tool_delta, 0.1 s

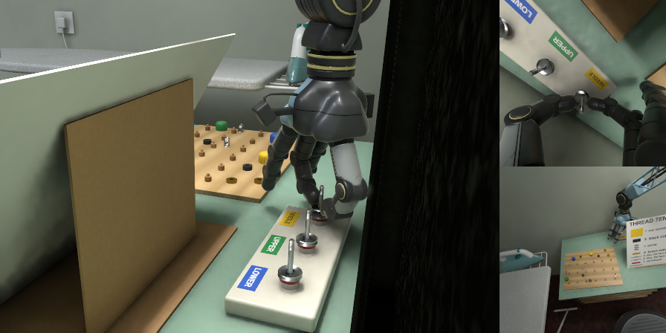R 102 271 599, 0 100 0, -37 0 93, 17, tips 0 -23 158, 30 105 171, 0 17 160, -30 105 171. Camera 1077, 1 34 94, 100 -2 0

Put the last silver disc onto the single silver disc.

R500500504500500500485t500502499i500500500m500496498r500501499
